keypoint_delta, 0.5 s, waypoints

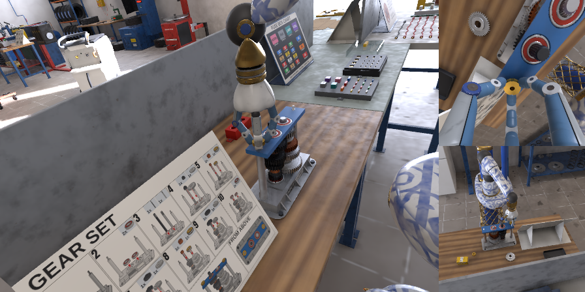R 34 338 527, 0 100 0, 84 0 -54, 23, tips 0 -19 146, 17 11 146, -17 9 146. Base. Camera 555, -9 54 84, 99 17 0

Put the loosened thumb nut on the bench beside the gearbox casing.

R502492502513501493488501508t499511494i486491492m517494492 B500500500
